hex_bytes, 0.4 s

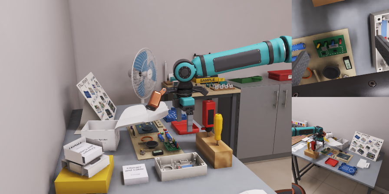R 145 381 980, 1 100 1, 21 1 -98, 110. Camera 515, -1 26 97, 100 4 0

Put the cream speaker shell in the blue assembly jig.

5BEC819798057ED815000
